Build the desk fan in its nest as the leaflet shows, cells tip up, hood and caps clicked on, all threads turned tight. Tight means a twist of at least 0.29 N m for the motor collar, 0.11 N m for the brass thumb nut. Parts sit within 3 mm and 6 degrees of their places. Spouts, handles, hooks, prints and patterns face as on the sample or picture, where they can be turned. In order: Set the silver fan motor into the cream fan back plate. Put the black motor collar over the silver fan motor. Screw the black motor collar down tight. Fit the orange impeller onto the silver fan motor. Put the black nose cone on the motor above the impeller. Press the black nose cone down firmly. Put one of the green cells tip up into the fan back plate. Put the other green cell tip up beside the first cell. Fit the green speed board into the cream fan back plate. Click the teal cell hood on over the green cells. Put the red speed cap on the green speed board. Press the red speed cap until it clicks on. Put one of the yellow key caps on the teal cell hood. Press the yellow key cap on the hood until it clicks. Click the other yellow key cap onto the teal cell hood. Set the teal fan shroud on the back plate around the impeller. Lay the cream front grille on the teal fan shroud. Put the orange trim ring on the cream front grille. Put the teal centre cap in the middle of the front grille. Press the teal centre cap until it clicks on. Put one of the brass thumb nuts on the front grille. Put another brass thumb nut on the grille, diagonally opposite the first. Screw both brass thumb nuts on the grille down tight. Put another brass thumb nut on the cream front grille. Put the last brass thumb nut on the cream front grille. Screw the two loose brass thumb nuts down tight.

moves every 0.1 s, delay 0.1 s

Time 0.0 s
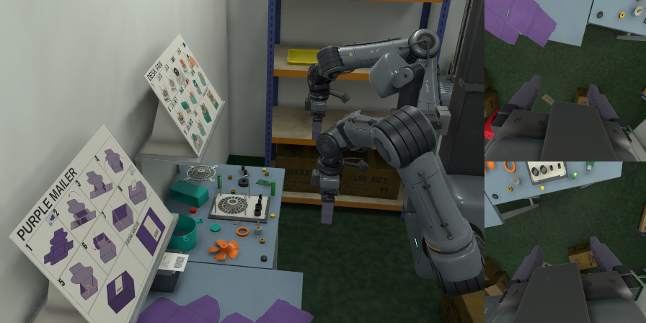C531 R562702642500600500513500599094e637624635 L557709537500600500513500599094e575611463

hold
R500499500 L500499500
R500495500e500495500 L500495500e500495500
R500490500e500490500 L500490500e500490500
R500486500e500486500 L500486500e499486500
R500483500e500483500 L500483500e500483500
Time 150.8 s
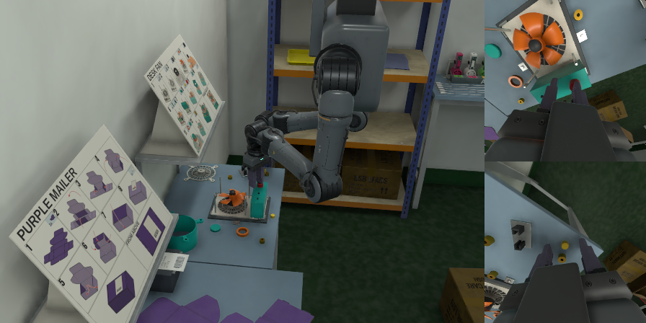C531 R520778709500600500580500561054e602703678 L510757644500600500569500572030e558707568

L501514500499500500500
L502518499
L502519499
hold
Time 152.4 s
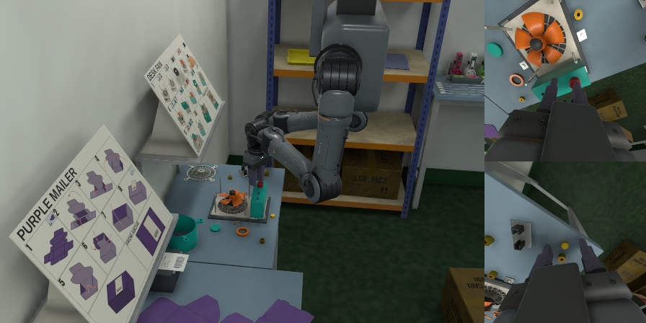C531 R520778709500600500580500561054e602703678 L511754644499600500567501574031e557707565

L521504487502485509500
L522510484503485509500
L521514482504485509500
L521518479504485508500
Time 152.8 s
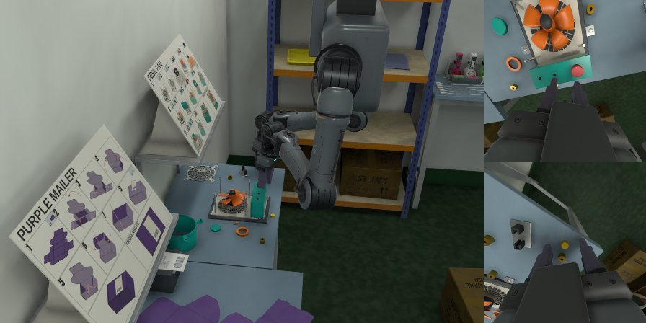C531 R520778709500600500580500561054e602703678 L520756638484599502549506587031e548704548

L516521480505485508500
L510523483505485508500
L502525487506486508500
L496526491506487508500
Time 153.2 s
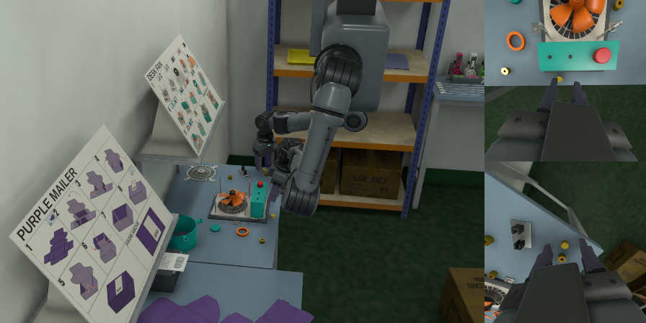C531 R520778709500600500580500561054e602703678 L526766630471596504527504596031e534698541

L494523495504490505500
L495519499503494503500
L498514500
L500509499
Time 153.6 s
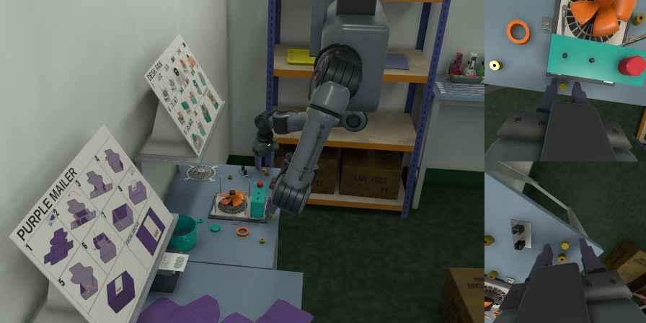C531 R520778709500600500580500561054e602703678 L524775628463593505514500599031e533698542

L500504500
hold
hold
hold
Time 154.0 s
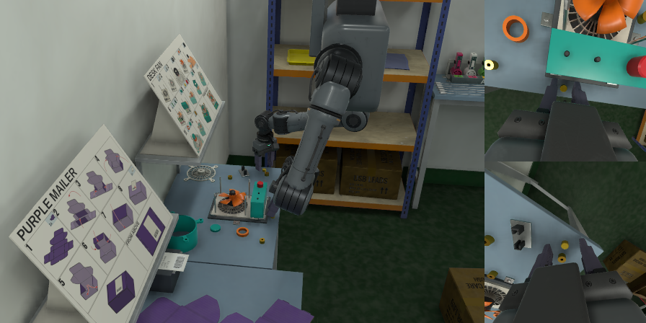C531 R520778709500600500580500561054e602703678 L524777628463593505514500599031e534699542

L500502500500500500495
L500504499
L500506500
L499507500
L499506500
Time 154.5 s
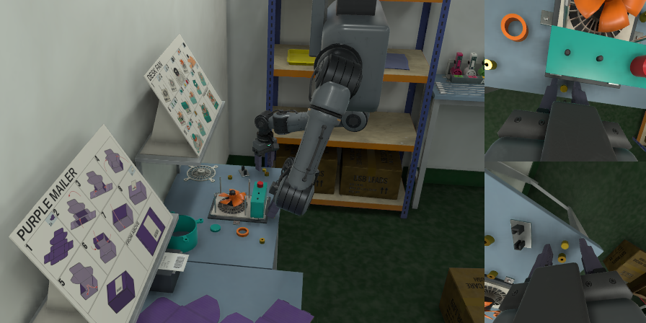C531 R520778709500600500580500561054e602703678 L524779628463593505514500599027e536699543

L500503500
hold
hold
L500500500500500500493
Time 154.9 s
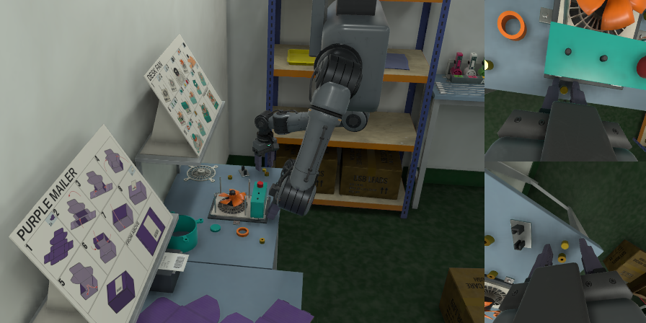C531 R520778709500600500580500561054e602703678 L523780628463593505514500599026e536699543

hold
L500500500500500500493
hold
L500500500500500500494
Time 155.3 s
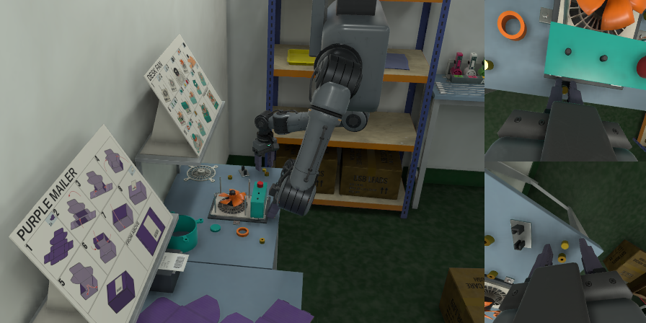C531 R520778709500600500580500561054e602703678 L523780628463593505514500599015e536699543

hold
L500497500
L500492500
L502482502500502500500
L505470505500504500500
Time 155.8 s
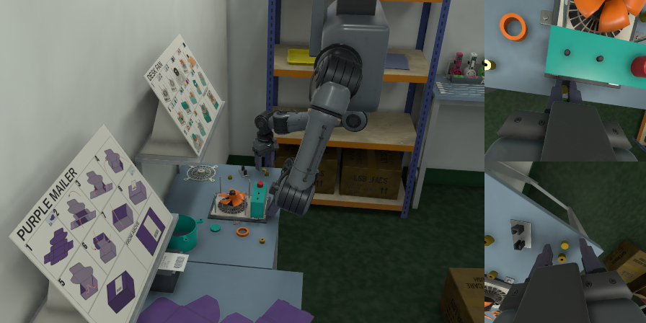C531 R520778709500600500580500561054e602703678 L524776628463593506515500599015e533698542

L503463511500508501500
L497460519500513501500
L485463521499514500500
L473470516499513500500
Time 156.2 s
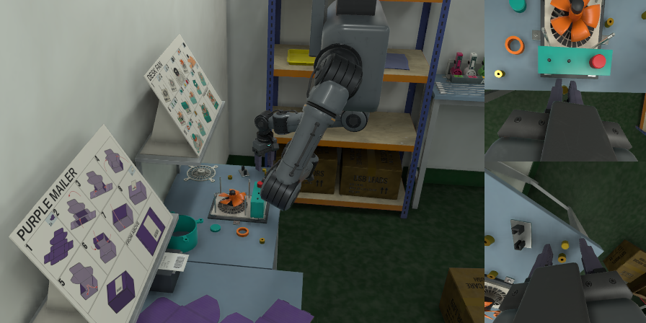C531 R520778709500600500580500561054e602703678 L522759635464592512532500595015e526695543

L470481508500511500500
L475493501500508500500
L485502499500504500500
L493505500
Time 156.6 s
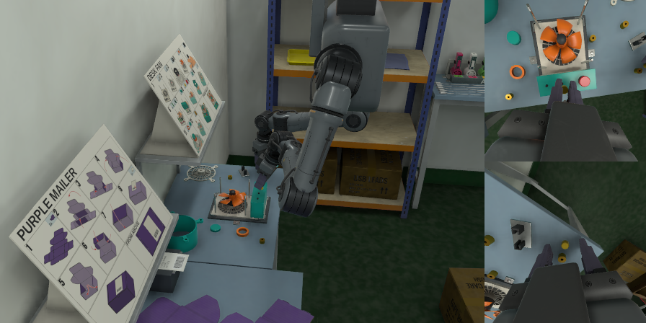C531 R520778709500600500580500561054e602703678 L511754637466593516543500590015e539699540

L497506500
L499506500
L501504500
hold
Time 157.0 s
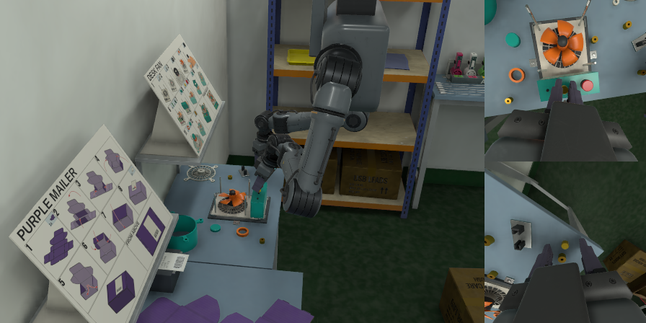C531 R520778709500600500580500561054e602703678 L511757637466593516543500590015e540700540

hold
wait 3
R500502499500501500493 L499501499
R500504498 L499503499
R500506498 L499504499
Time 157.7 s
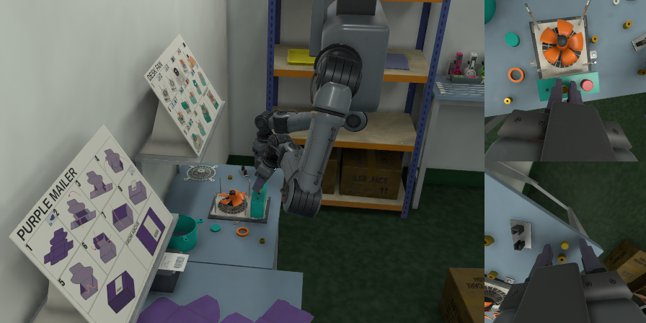C531 R520779709500600500580500560054e602703677 L511757637466593516543500590015e540700540

R500507499 L500505500
R500506500 L500505500
R500504500500500500493 L500505500
L500503500
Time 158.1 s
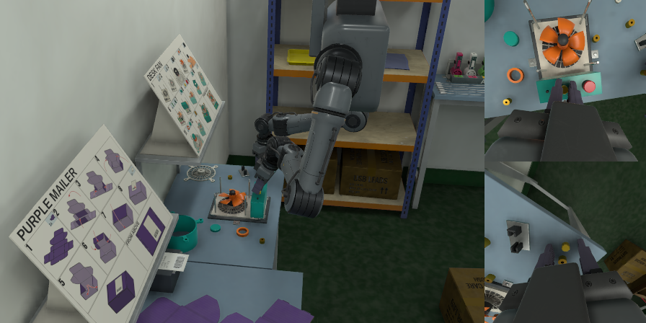C531 R520781708500600500580500560041e602703677 L510759637466593516543500590015e541700540

R500500501500500500493 L500503500
hold
R500500500500500500493
hold
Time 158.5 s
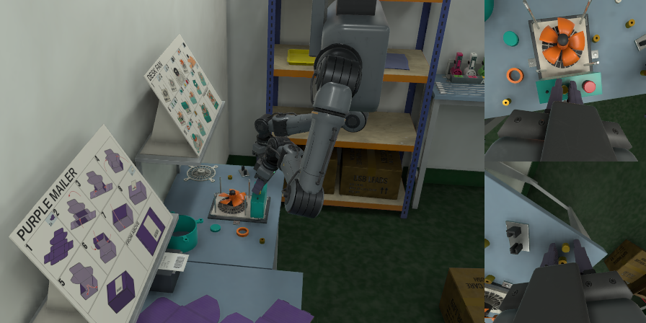C531 R520781708500600500580500560027e601703677 L510759637466593516543500590015e541700540

L500503500500500499510
hold
hold
hold
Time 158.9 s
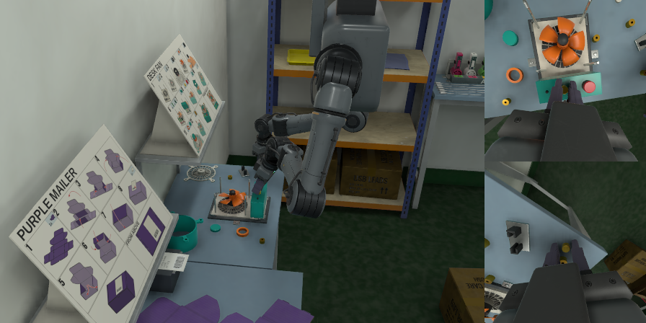C531 R520782708500600500580500560027e601703677 L510759637467593516543500590015e543700540

hold
hold
L500498499
L500491500
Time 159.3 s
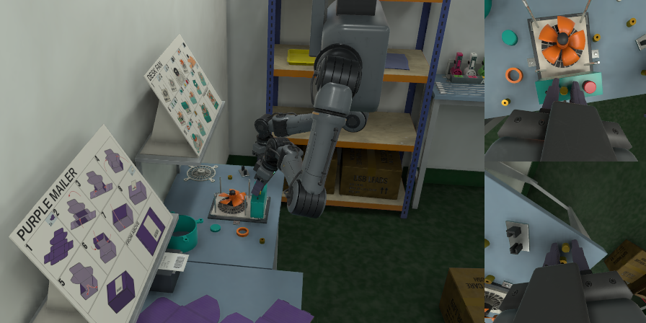C531 R520781708500600500580500560027e601703677 L510760637467593516543500590025e543700540

L500487500
L499492499498501497500
L499499497496500493500
R501500501 L501502495495500488500
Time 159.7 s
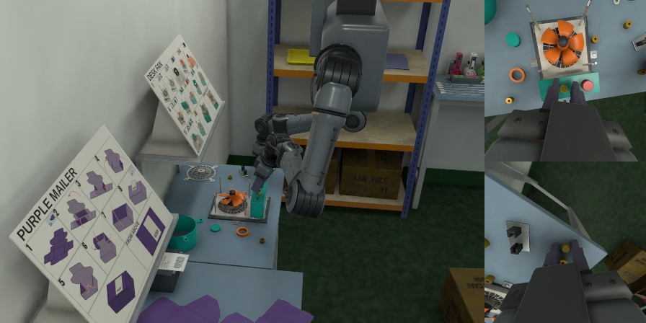C531 R520781708500600500580500560027e601703677 L510756636470594514544500590025e548702542

L500503493493500486500
L500503492492500485500
L498501493493500487500
L499501494494500489500
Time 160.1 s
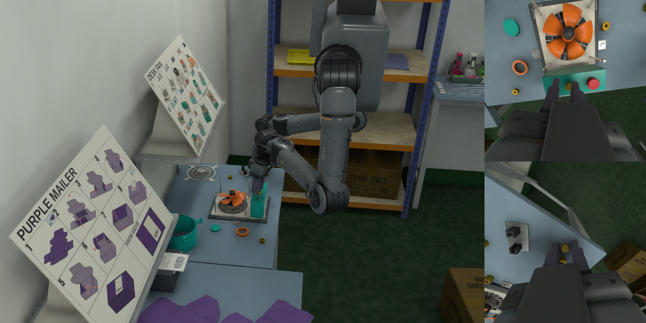C531 R520781709500600500580500560027e601703677 L510757633491599505544500590025e563706555

L500502496496500493500
L500505498498500497500
L500508499
L500509500
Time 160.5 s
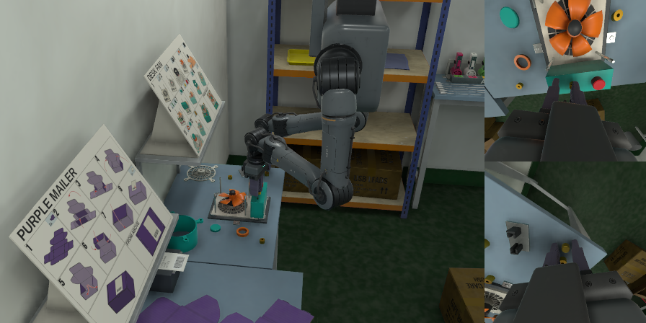C531 R520781708500600500580500560027e601703677 L510758632500600500544500590025e564706559

L500512500
L501516500
L501518499
L501519499
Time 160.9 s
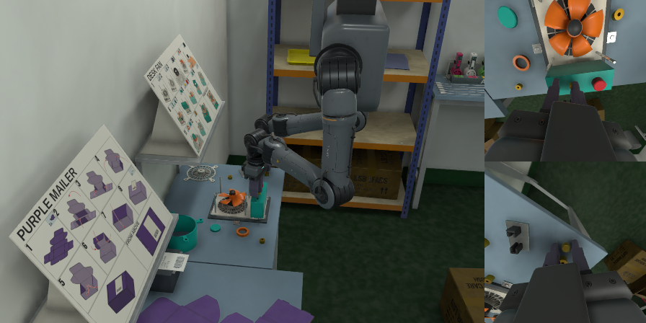C531 R520782708500600500580500560027e601703677 L510759632501600501544499590025e566706560

L501516499
L501509499498499501500
L501504500
L500503500
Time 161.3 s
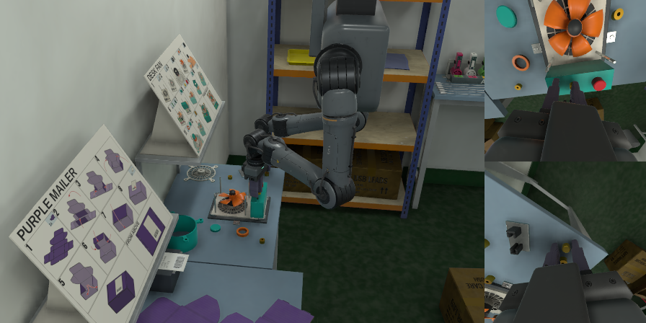C531 R520782708500600500580500560027e601703677 L510759632502600501544498590025e565707560

hold
hold
R500500500500500500493
hold
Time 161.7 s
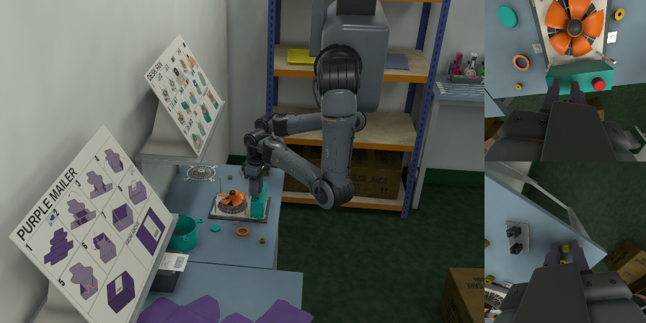C531 R520781708500600500580500560027e601703677 L510759632501600500544499590025e565707560

hold
R500500500500500500493
hold
R501500500500500500494
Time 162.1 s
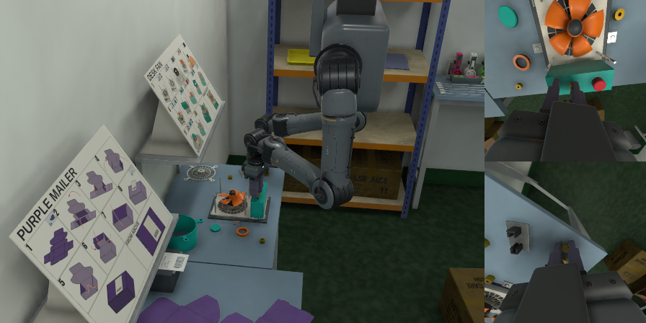C531 R520781708500600500580500560015e601703677 L510759632501600500544499590025e565707560

hold
R500500501500500500494
R500498501500500500504 L500503500
R500493500 L500501500
